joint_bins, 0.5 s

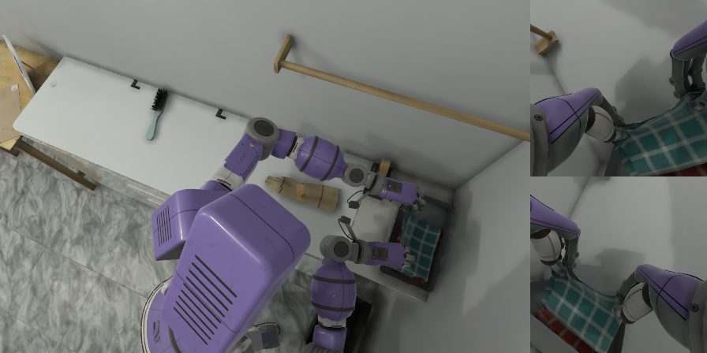R joints 55 -1 -68 90 -37 -94 86, 528 69 945, 55 -8 -83, 76 -36 54, 0, tips 15 41 122, 21 56 125, 4 56 124, -12 53 121. L joints 67 55 -70 90 -47 -1 121, 604 178 952, 48 -39 -78, -72 34 -61, 0, tips 15 -38 126, 23 -51 126, 5 -51 126, -13 -47 121. Torso joints 485. Base. Camera 199 -12 1965, 0 37 -93, 98 -20 -8

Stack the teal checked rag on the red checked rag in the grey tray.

131 128 122 126 133 125 134 0 128 128 128 128 128 128 128 128 128 128 128 128 124 129 131 128 127 129 128 0 128 128 128 128 128 128 128 128 128 128 128 128 128 128 128 128
